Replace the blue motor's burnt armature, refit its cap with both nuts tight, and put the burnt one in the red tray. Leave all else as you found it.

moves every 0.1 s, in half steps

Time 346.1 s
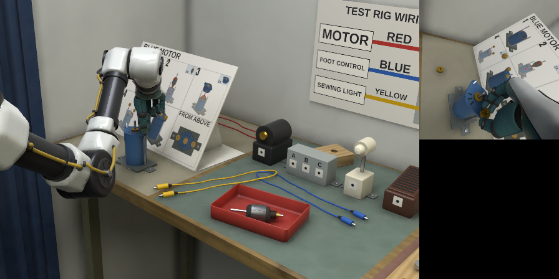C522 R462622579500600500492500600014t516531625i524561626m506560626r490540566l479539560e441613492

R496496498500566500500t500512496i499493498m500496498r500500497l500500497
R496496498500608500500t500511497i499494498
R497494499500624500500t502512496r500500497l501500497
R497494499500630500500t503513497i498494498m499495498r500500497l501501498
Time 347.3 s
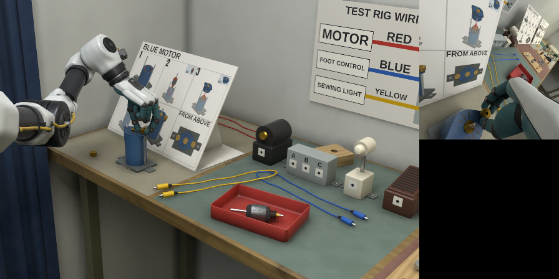C522 R462623579499600500597501476011t514533625i524559626m506559625r491541558l479541552e417592511

R499494498500528500500t501500500i500501500m500501500r500499501l500499501
R499494498500492500500t501497500i500503500m500502500
R499494498500460500500t501496500i500505500m500504500
R498496497500438500500t501495500i500506500m500505500r500500502l500500502
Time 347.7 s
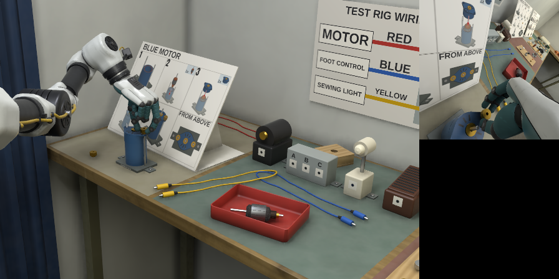C522 R462622580500600500594500466016t513530625i524561626m506561626r491540558l478540553e417591511

R497496495500430500500t501497500i500504500r500499503l500500503
R500496496500412500500t501500500r499501505
R498496497500394500500m501500500r500500504
R499496498502380499500r500501503l500500502
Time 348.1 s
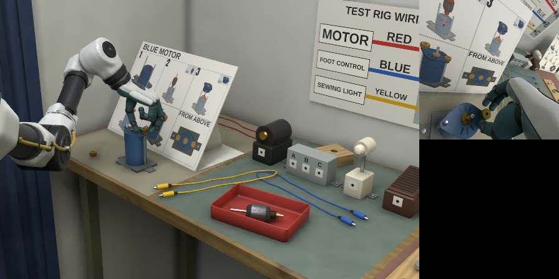C522 R462622580499600500599501515023t514527625i524566626m506566626r490540562l478540556e418607503

R498494497502374499500i500499500r500500502
R499494498502372499500r500500502
R499494498500372500500t500505500i500494500m500494500l501499503
R497496499500370500500t500506500i500494500
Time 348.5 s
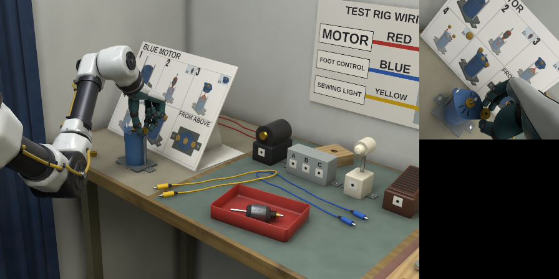C522 R462622579500600500557500582022t515528625i524565626m507565626r490540565l478540557e429616494

R496496498500378500500i500494500m500494500
R496494498501414502500t500500499i500493500m500494500
R499494498501464502500t500504499i499497499m500498499
R497496499501532502500t500510497i498495497m499496497r500501498l500501498
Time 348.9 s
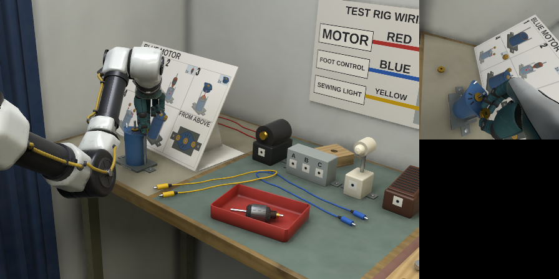C522 R462622580500600500492500600014t515531625i525560627m507559627r490540566l479539560e441613492

R496496498500586500500t501515496i498494497m499495497r500500497l500500497
R496496498500618500500t501515495l501500497
R497494499500628500500t503514496m500495498r500500497l501500497
R497494499500630500500i499493498m500494497r500500497
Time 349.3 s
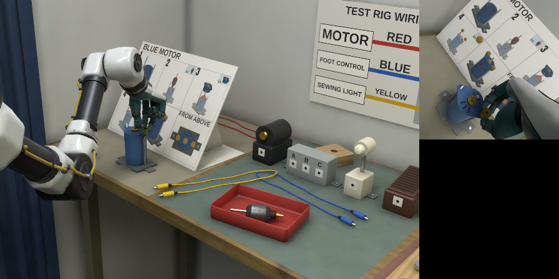C522 R462623579499600500552501585011t514533624i524560626m506559626r491540563l479539556e428616495

R499494498499630498500l500500498
R497494499499628498500r499500497l500500498
R497494499499624498500
R499494498501610497500r500501497l500501498
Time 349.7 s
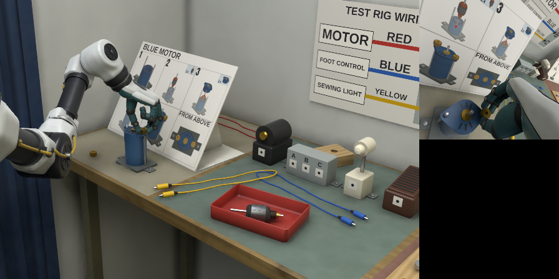C522 R462623579499600500598501519011t514533624i524559626m506559625r490540559l479539554e418606504

R499494498501588497500
R500494500499576498500
R500494500500564500500r499501499l500501498
R499492498500542500500
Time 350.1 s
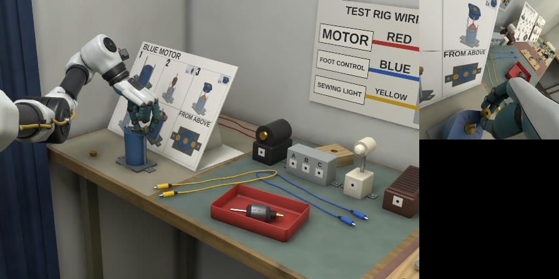C522 R462623580500600500595500468011t513533624i524559625m506559625r490541557l479541552e417590511

R499494498500520500500
Rt505513496r500501499l500501499
hold
hold
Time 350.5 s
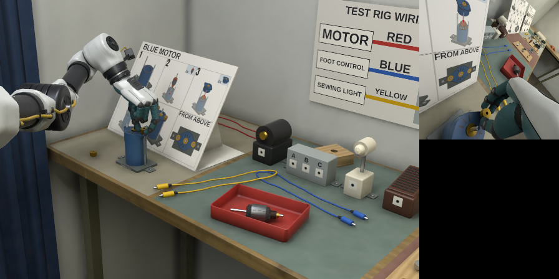C522 R462623579500600500592500460011t513533624i524559625m506559625r490542556l478542551e418586513

Rt502506499i499497499m500497499
Rt499500500i500501500m500501500r500499501l500499500
R499494498500486500500t499498500i500502500m500502500
R499494498500462500500t500496500i500504500m500504500
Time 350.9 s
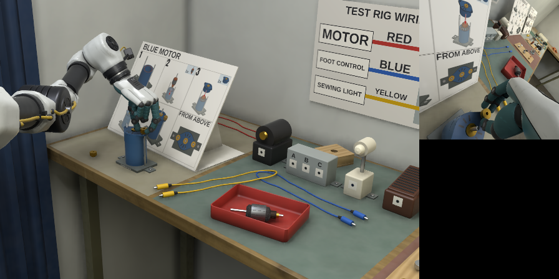C522 R462622580499600500593500462014t512531625i524560626m506561626r490541557l478541551e418587512

R498496497500442500500t501496500i500504500m500504500
R497494495502430499500
R498494497502414499500t501499500i500503500r500500502l501500501
R498496497500394500500r500501504l501499505
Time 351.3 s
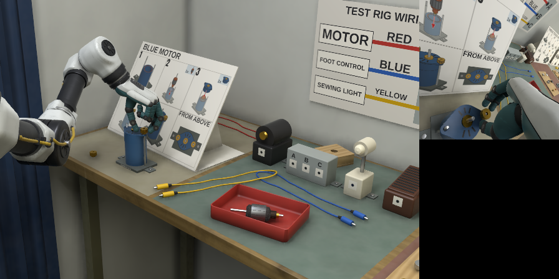C522 R462622580499600500599501513022t513527624i524565626m506565626r490541558l478541551e417603506

R501496497499380498500t501501500r500499506
R498496497501374497500t501501500r500499503l500499503
R499494498502372499500r500500502l500499504
R497496499500372500500t501504500i499496500m500496500r500500504l501499504
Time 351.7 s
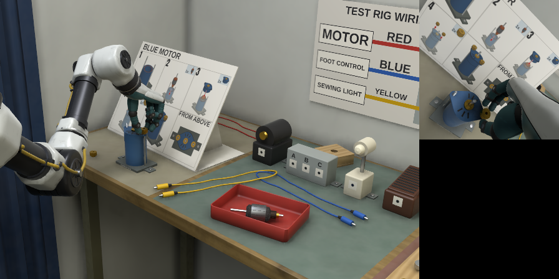C522 R462622579500600500558500581022t514528624i524566626m506565626r490541562l478539557e425615496

R499494498500372500500t501505500i499494500m500495500
R496496498500376500500t501505500m500494500
R498494497501410502500t500500499i500494500m500494500l500500501
R499494498501458502500t500499500i500499500m500497500
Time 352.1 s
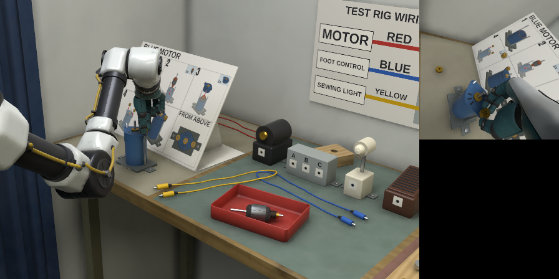C522 R462622579501600500496500600014t515531625i524562626m506559626r490540566l479539559e440614492

R497496499501526502500t500506498i500496498m500498498
R496496498500582500500t501512497i499494497m500498497r500500497l500500498
R493496497500616500500t501515496i499492497m500495497l501500497
R496494498500626500500r500500497
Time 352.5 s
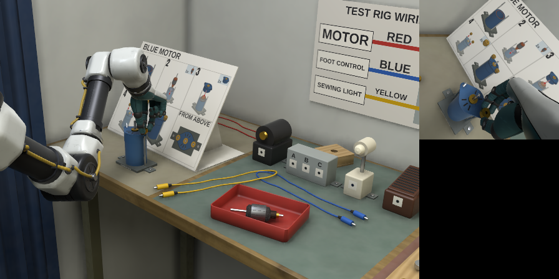C522 R462622579500600500532500595012t514533624i524560625m506559624r490540564l479539558e433616493

R497494499500630500500t503512497r500500497l501501497
R497494499500630500500t504512497r500500497
R497494499499628498500i498493498l501500498
R497494499499626498500t505513496r500500497l500500498
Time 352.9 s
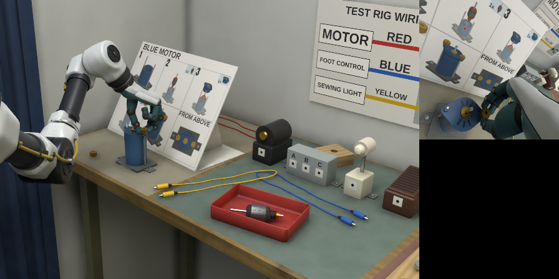C522 R462623579499600500595501531011t513532624i524560625m506558625r490540561l479539555e420610501

R498494501501610497500
R498494501501592497500m500496498r500501497l500500498
R498494501499576498500
R500494500499566498500t504510497i499495498m500497498l500501499
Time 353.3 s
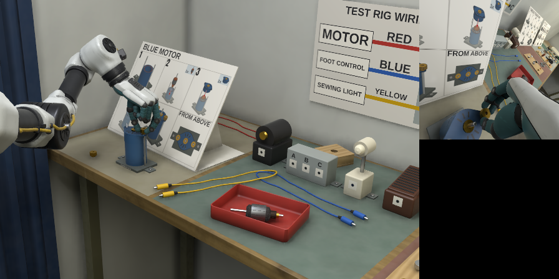C522 R462623579499600500596500473011t513532624i524560625m506558625r490541558l479539553e417595509

R500494500500546500500t501503499i500498499m500499499r500500501l500501500
R500494500502518499500t500499500i500501500m500501500r500499501l500500501
R500494500500482500500t500497500i500503500m500503500
R499494498500454500500t501496500i500505500m500504500
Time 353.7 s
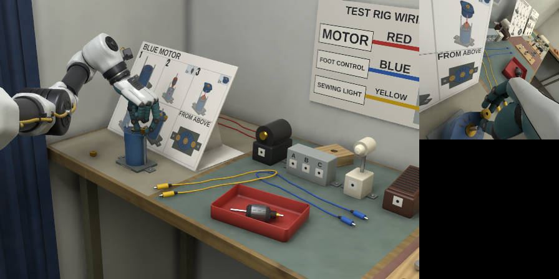C522 R462622580500600500595500468017t512530624i524562625m506561625r491540559l479540553e418588512

R498494497500436500500i500504500
R498494497502424499500
R498496497502406499500t501500500m500502500r500500502l500500502
R498496497500390500500r500500504
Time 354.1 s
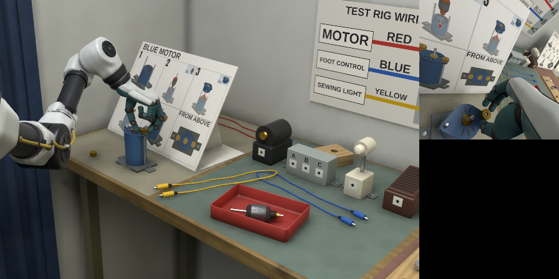C522 R462622580499600500598501521021t514528624i524565625m506564625r491540560l478540554e418604505

R498496497499378498500t501501500r500499504
R499494498501374497500r500500502l500500502
R499496498502372499500t501500500r500500502
R499496498500372500500t501504500i500495500m500496500r499501503l501500504
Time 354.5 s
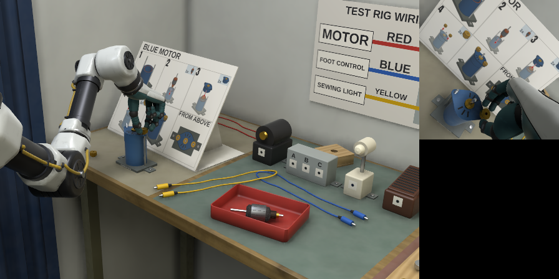C522 R462622580500600500552500586021t514528624i524565625m506564625r491540563l478539557e426615495

R496496498500372500500
R496494498500386500500i500495500
R496494498501428502500t500499500i500495500m500496500r500500501
R499494498501482502500t500498500i499500500
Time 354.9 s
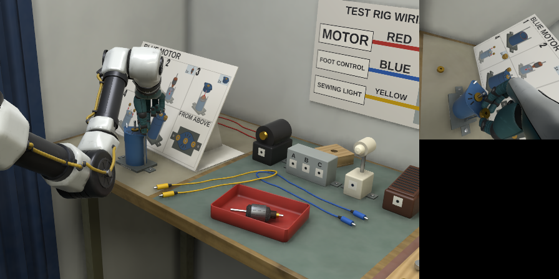C522 R462622580501600500492500600015t515530624i524560626m506560625r490540566l479540559e440614492

R497496499501550502500m500496500
R496496498500598500500t500504500i499496499m500500499
R496496498500622500500t501509498i499493498m500498499r500500498l500500498
R498496497500628500500t501514497i499491498m500496498r500500497
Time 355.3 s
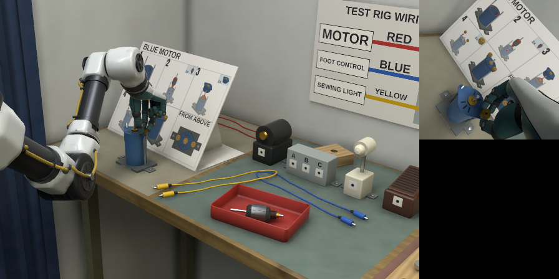C522 R462622580500600500549500587013t514531624i524559626m506560625r490540565l479540559e431616494

R499496498500630500500m500494497l500500497
R499496498499630498500r500500497
R499496498499626498500t503512496i499492497r500500497l501501498
R498494497499618498500m499494498l501501498
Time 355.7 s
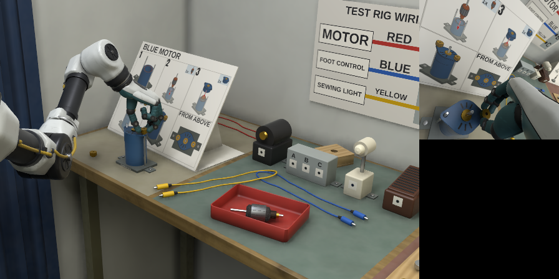C522 R462622580499600500598501522012t513531624i524558625m507559624r490540562l479540556e419609502

R498494497499600498500t504513496r500500497l501501498
R497494499499582498500
R497494499500572500500m500495498r500501497l500500498
R498494497502556499500
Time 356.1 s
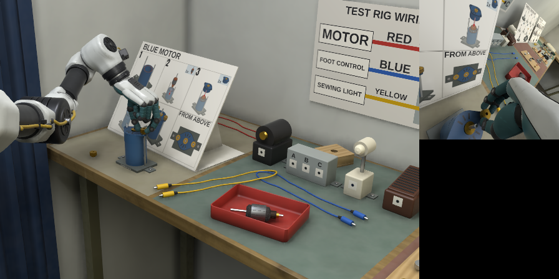C522 R462622580500600499596500473011t514532624i525558625m506559625r490540559l479541554e417592511

R498494497502532499500r500501497l500500498
R498496497500512500500
hold
Rt504513497i498493498r499501499l500501499
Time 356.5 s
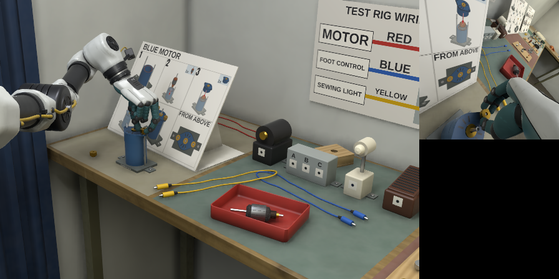C522 R462622579500600500592500460011t514531624i525558625m506559625r490541557l479541552e418586513

Rt504510497i498495498m500496498r500501499
Rt501504499i499498499m500498499
R499496498500498500500t500499500i500501500m500501500r500499500l500499501
R497496499500478500500t500497500i501503500m500503500r500499501
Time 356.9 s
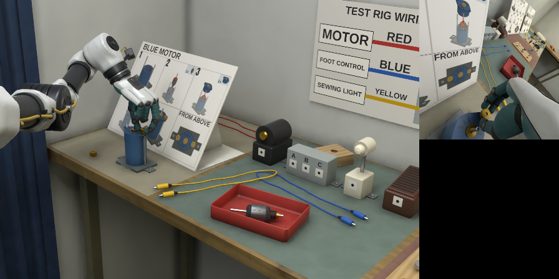C522 R462622580500600500592500461014t514530624i524559625m506560625r490541556l478541552e418586513

R497496499502454499500t500496500i501504500m500504500
R498498497502436499500i500503500
R497496495500426500500t500499500i500502500m500502500
R498496497500408500500t500501500i499503500m500502500r500500502l501500502
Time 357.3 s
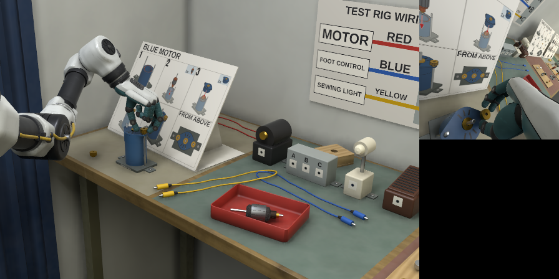C522 R462622580499600500600501502021t514527624i525563625m506563625r490541557l478541552e417600507

R498496497500390500500t501501500r500499504l500500503
R498498497500378500500l500499503
R498496497500374500500m500501500r500500506
R499496498502372499500r500500504l500500502
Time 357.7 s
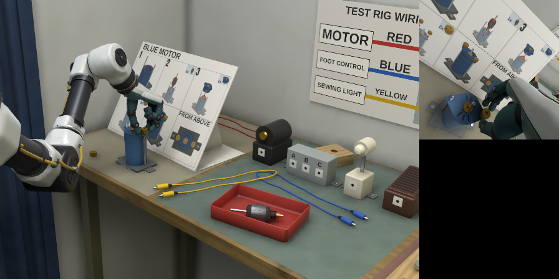C522 R462623579499600499570501571022t515528624i524565625m506565625r490540563l478540555e422614498

R499494498502372499500t500505500i500495500m500496500r500500505l501499504
R497496499502370499500
R496496498500382500500t500505500i500495500m500496500
R497494499501422502500t500499500i500494500m500496500
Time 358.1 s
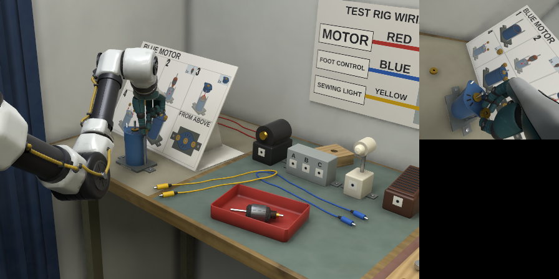C522 R462623579501600500498500600015t515531625i524561626m506561625r490540566l479539559e438615492

R497494499501476502500t500499500i499499500m500496501
R497496499501544502500t500504499i499497499m500499500r500500499
R496496498498594501500t501511497i499497498m500499498r500500498l500501499
R495496496500622500500t501515496i499494498m500497497r500500497l501500497
